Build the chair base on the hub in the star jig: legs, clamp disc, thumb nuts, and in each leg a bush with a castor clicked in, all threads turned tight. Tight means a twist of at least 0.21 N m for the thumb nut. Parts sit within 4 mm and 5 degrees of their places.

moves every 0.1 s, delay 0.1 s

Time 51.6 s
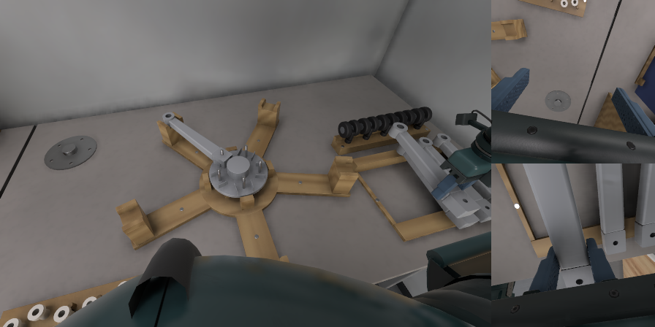C549 R613606325501600500597499523035e635543254 L386528293500600500403500475110e386489220 E485549

R443494525500509500500e494490549
R441500525501509501500
R441500525501509501500
R441499525501510501500
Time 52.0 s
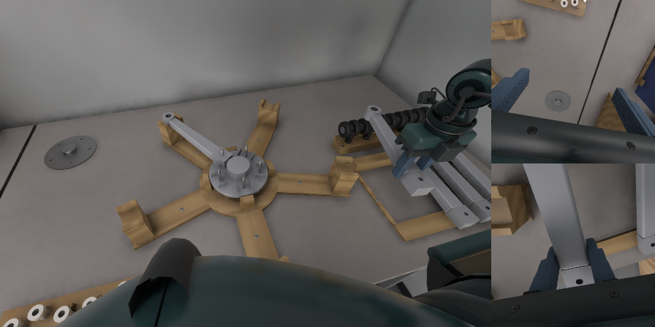C549 R590601334501600499599499510035e632539273 L386528293500600500403500475110e386489220 E485549

R441499525501510500500
R441499525501510500500e468489554
R441499525501509501500e462489552
R441499526501509501500e460490547
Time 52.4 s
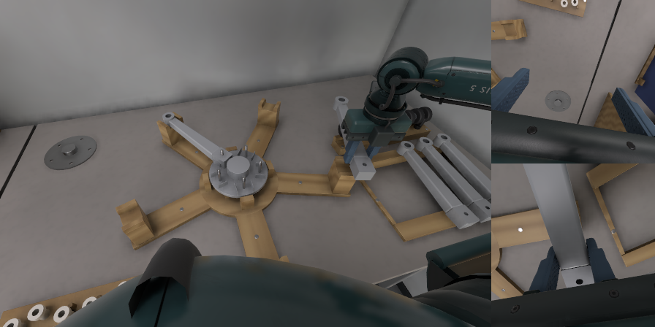C549 R565602345501600499600499496035e621535297 L386528293500600500403500475110e386489220 E485549

R441499525501510500500e455493544
R441499526501510500500
R441500525501510500500
R441499526501509501500
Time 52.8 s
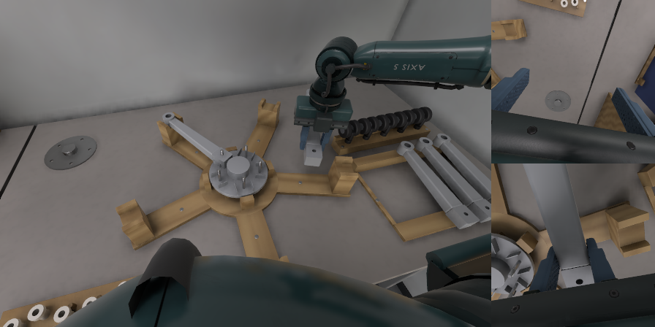C549 R541602355501600499598499482035e602531315 L386528293500600500403500475110e386489220 E485549

R441499525501509501500
R444499524501509500500
R449500522501508500500
R465505516501506500500
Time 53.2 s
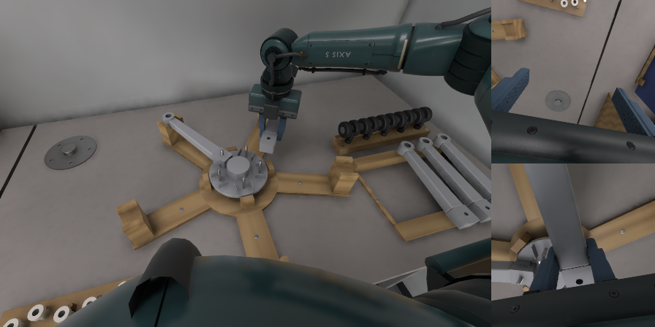C549 R517602365500600499595499469035e579533327 L386528293500600500403500475110e386489220 E485549

R482510509
R495508504
R499503501501500500500
hold
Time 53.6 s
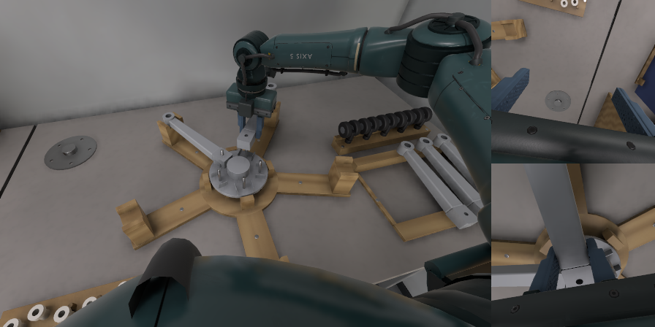C549 R506605369500600499593500464035e568535329 L386528293500600500403500475110e386489220 E485549

R501499500
hold
R501499501501500500500
hold
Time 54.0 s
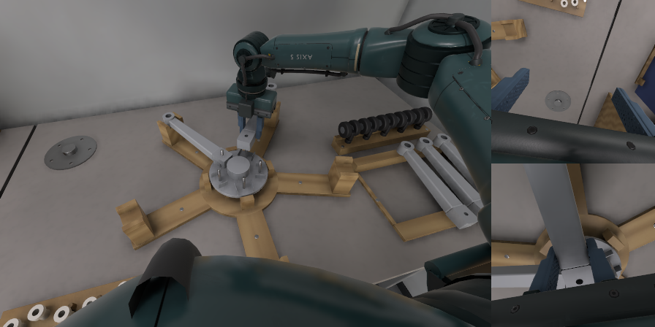C549 R506605370500600499593500464035e568535329 L386528293500600500403500475110e386489220 E485549

R500501500502500499500
R500502500
R499503500
R500503500
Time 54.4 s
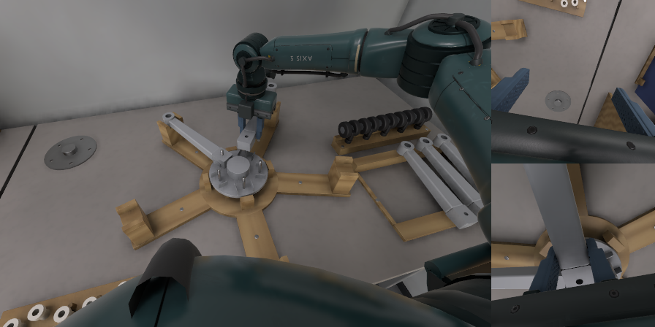C549 R506605370501600501593500464035e568535329 L386528293500600500403500475110e386489220 E485549

R500504500
R500505500
R500506500
R500505500
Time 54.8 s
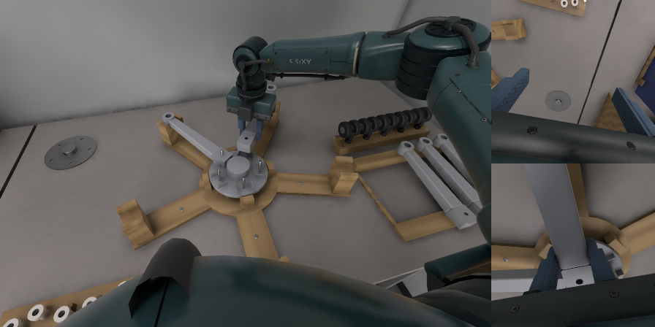C549 R506607370500600501593500464035e568536329 L386528293500600500403500475110e386489220 E485549

R500505500
R500505500
R500505500
R500505501
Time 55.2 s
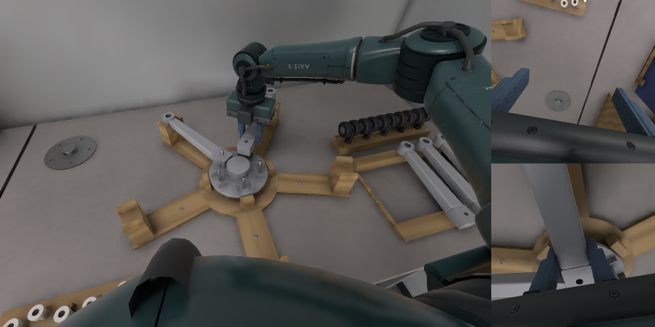C549 R506610370501600501593500464035e567538329 L386528293500600500403500475110e386489220 E485549

R500505500
R500505500
R500505500
R500505500
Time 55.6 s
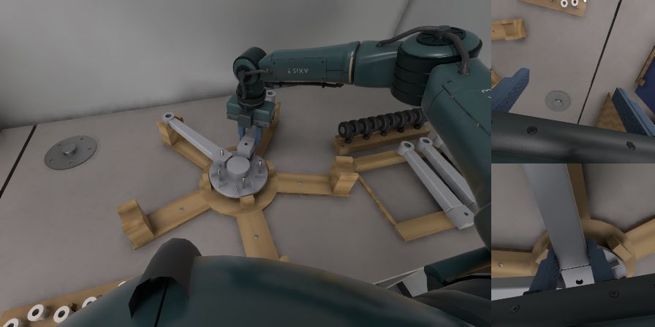C549 R506612370501600501593500464035e567539329 L386528293500600500403500475110e386489220 E485549

R500505500
R500505500
R500505500
R500505500
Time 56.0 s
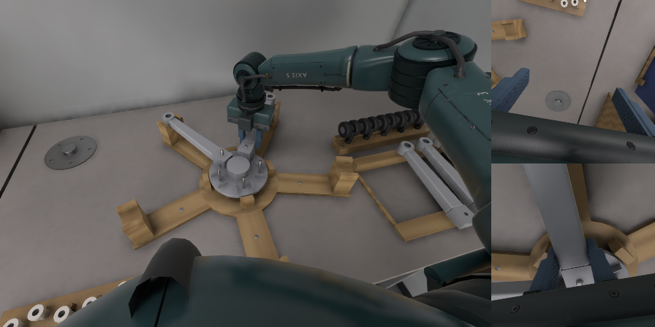C549 R506615370501600501593500464035e567540329 L386528293500600500403500475110e386489220 E485549

R500505500
R500505500
R500504500
hold
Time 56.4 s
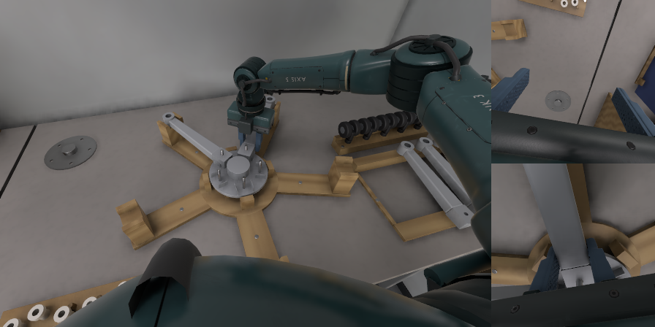C549 R506617370501600501593500464035e566541329 L386528293500600500403500475110e386489220 E485549

hold
R500499500
R500499500501500500500
hold
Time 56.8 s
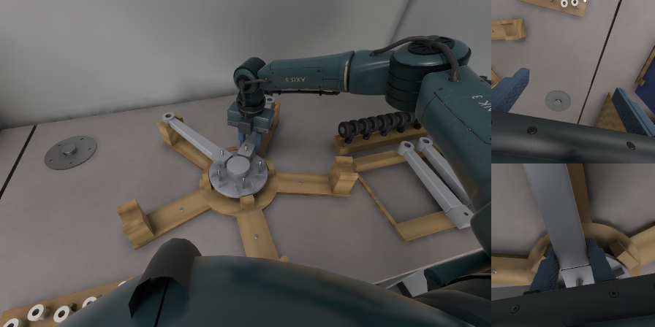C549 R506617370501600500593500464035e566542330 L386528293500600500403500475110e386489220 E485549

hold
R500500501500500500513
hold
R500500500
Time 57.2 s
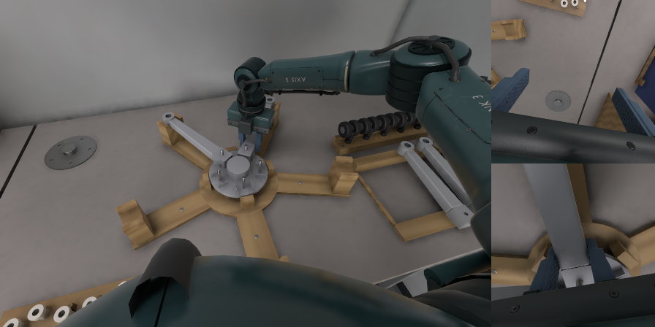C549 R506617370500600500593500463039e566542330 L386528293500600500403500475110e386489220 E485549

hold
R500498500
R500487500
R502475499
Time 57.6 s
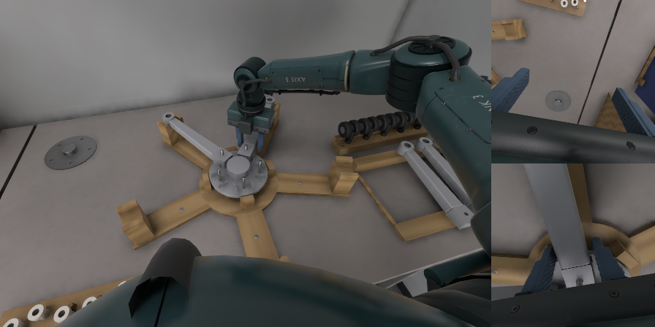C549 R506617370500600500593500464048e566541330 L386528293500600500403500475110e386489220 E485549

R513467496500498500500
R526467491500496500503
R542478486500494500500
R553492482500492500500
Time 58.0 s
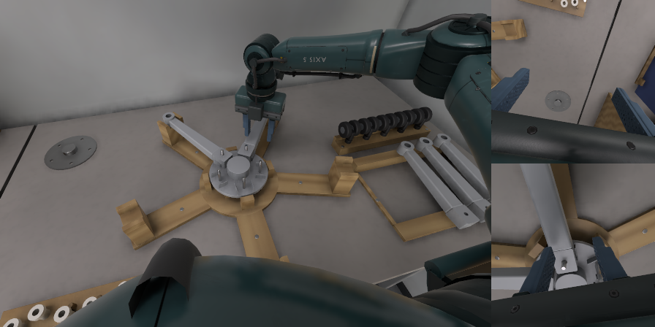C549 R513604367500600501594500467051e574535328 L386528293500600500403500475110e386489220 E485549

R560500480500492500500
R559501479499492500500
R560500479499491500500
R560500479499491500500
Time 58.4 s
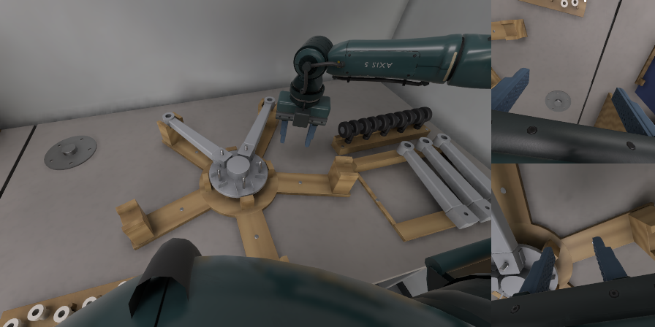C549 R538603359500600501598500479051e597534319 L386528293500600500403500475110e386489220 E485549

R559500480500492499500e545499461
R559500480500492499500
R559500480499491500500
R559501480499491500500
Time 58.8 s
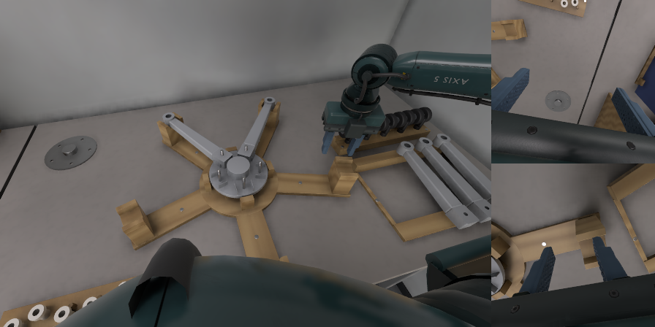C549 R563603351500600501600500491051e616534303 L386528293500600500403500475110e386489220 E485549

R560500480500491499500
R559499480500492499500
R559499480500492500500
R559500480499491500500
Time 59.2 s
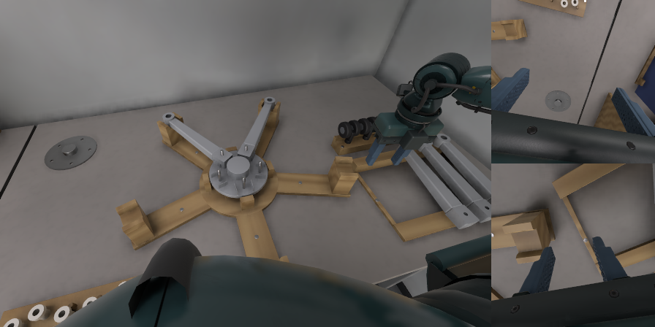C549 R587603342500600501600500503051e629537283 L386528293500600500403500475110e386489220 E485549

R560501480499491499500
R560501480500491499500e507511458
R559502480500491500500
R557505481500492500500
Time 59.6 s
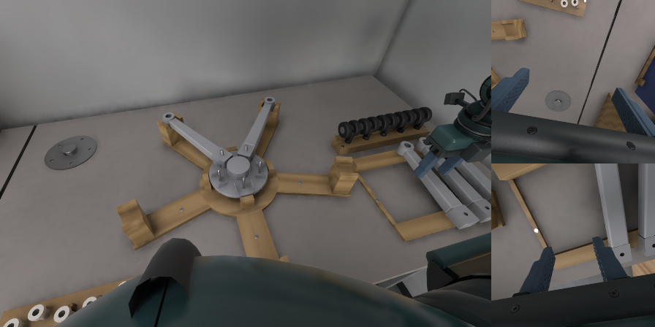C549 R612603334500600501599500516051e634540264 L386528293500600500403500475110e386489220 E485549

R549517483499493499500
R536529488500494499500
R520532493
R508527497500499500500
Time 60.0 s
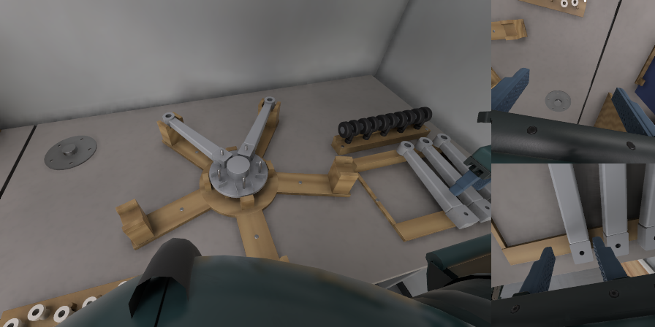C549 R631612328500600500597500525051e635542254 L386528293500600500403500475110e386489220 E485549

R501515500
hold
hold
hold
hold
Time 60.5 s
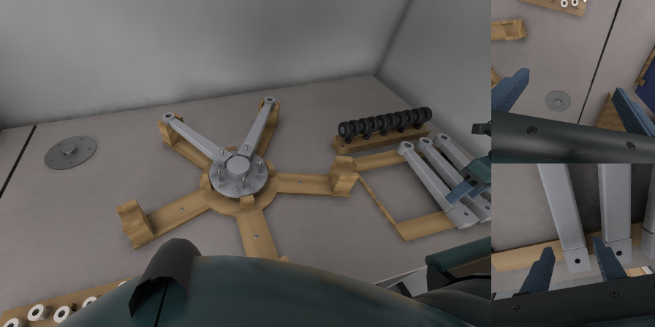C549 R632617327500600500597500525051e635541255 L386528293500600500403500475110e386489220 E485549

R500507500
R500515500e500502504
R500520500e499504506
R500519500e500501507
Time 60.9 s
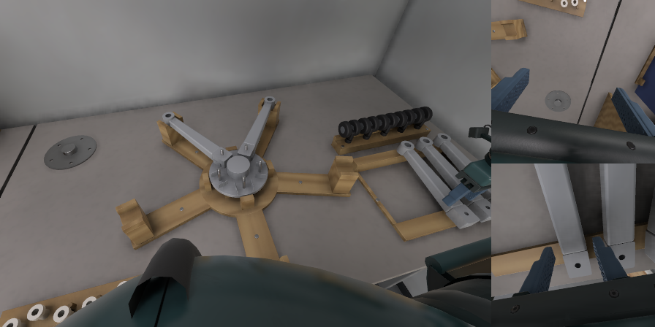C549 R632621327500600500597500525051e635541256 L386528293500600500403500475110e386488220 E485549

R500516501e499499508
R500515499
R499507501
R500504499
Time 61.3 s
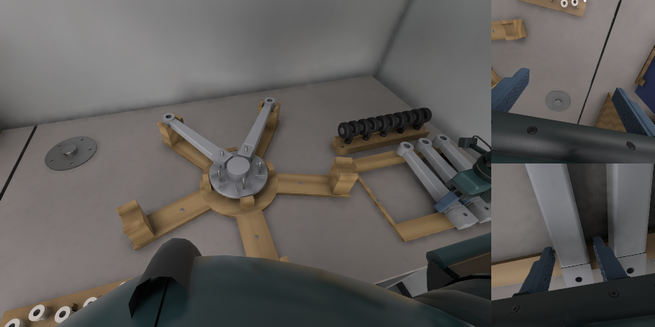C549 R632628328500600500597500525051e635543258 L386529293500600500403500475110e386489220 E485549

hold
R500500500500501500473
hold
R500501500
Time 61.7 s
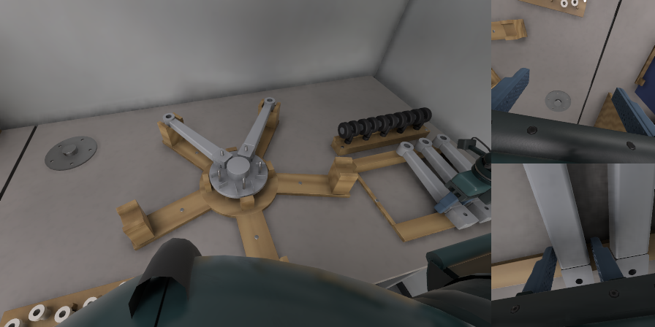C549 R632629327500600500597500525041e634543259 L386529293500600500403500475110e386489220 E485549

hold
hold
hold
R500487500
R500471500
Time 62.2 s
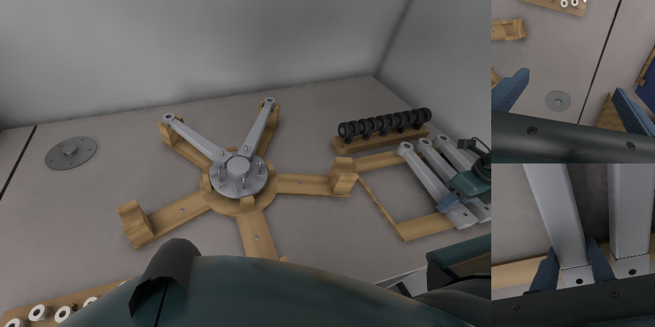C549 R632629327500600500597500524035e635542259 L386529293500600500403500475110e386489220 E485549

R499454501501499499500
R495445501500498499500
R480449502500493500500e500503493
R462461503500487501500
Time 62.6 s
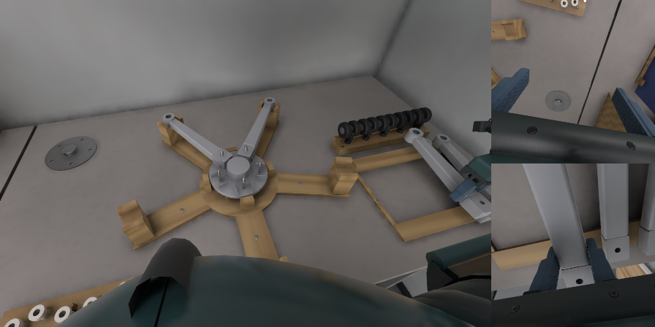C549 R631612327501600500597499526035e635542254 L386529293500600500403500475110e386489220 E485549

R448478504500481500500
R440491504500479500500
R438499504500478501500
R438500504500478501500
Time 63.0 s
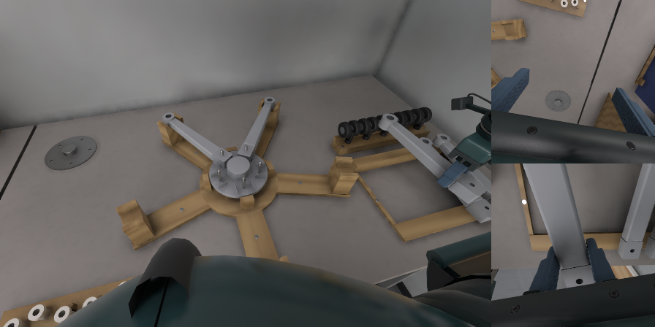C549 R612601329501600500588499548035e635541258 L386528293500600500403500475110e386489220 E485549

R438500503500478501500
R438500503500479501500
R438500504500478501500
R439499504500478501500
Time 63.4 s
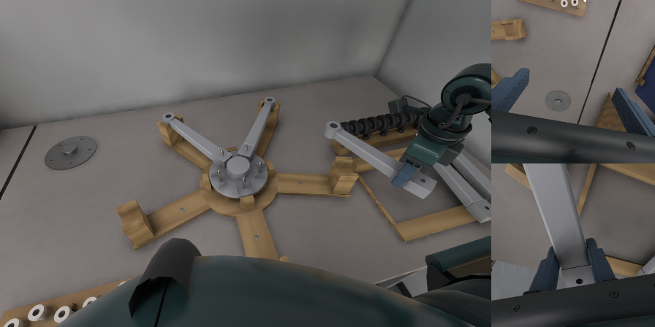C549 R586602330501600500568500573035e632539272 L386528293500600500403500475110e386489220 E485549

R439499504500478501500
R439499504500479501500e473491551 Le500501500
R437499504500478501500e467488552
R438498504501478501500
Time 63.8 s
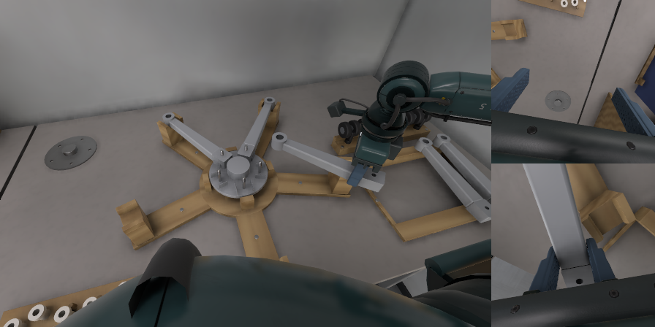C549 R560602332501600499542500591035e623536293 L386528293500600500403500475110e386489220 E485549

R438499504500478502500
R439500504500478502500
R438500504500478501500
R438499504500478501500
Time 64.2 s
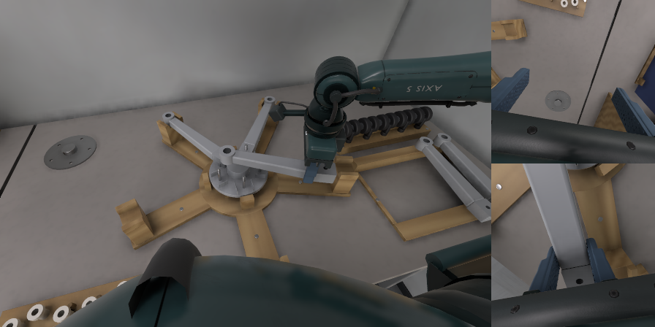C549 R534601333501600499512501599035e605533313 L386528293500600500403500475110e386489220 E485549

R438499504500478501500e444496529
R439499504500479501500
R439499505501479501500
R439499504500478501500
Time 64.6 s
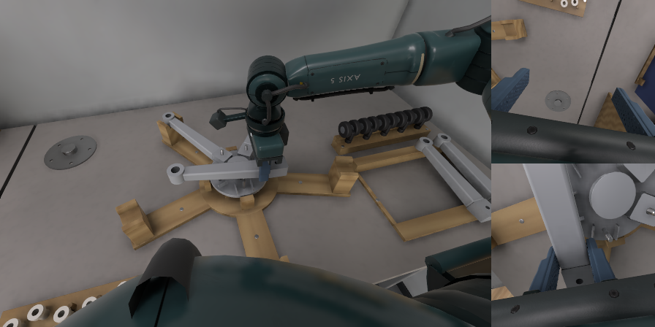C549 R509601335501600499480501598035e581532326 L386528293500600500403500475110e386489220 E485549

R440499504500479502500
R445500504500481502500
R463505503500487501500
R481510502500493501500
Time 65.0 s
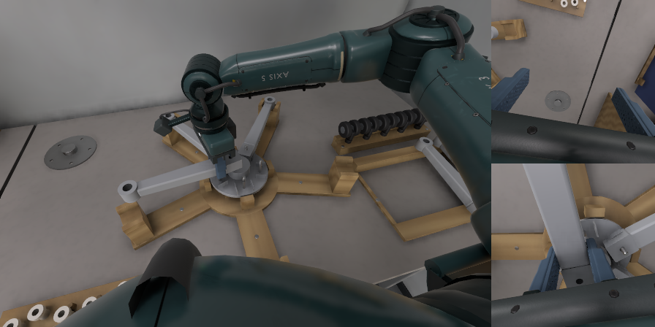C549 R484601336500600499452501588035e558534330 L386528293500600500403500475110e386489220 E485549

R495508502
hold
R501500500500500500500
hold
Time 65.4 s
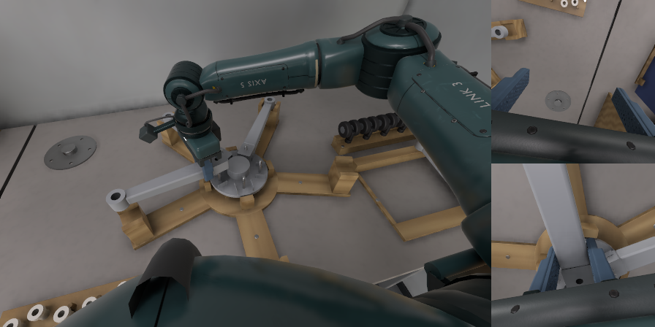C549 R479605337500600500447500585035e553536330 L386528293500600500403500475110e386489220 E485549

hold
R500501500500500502500
R501502499
R501503499500499502500
R500503499
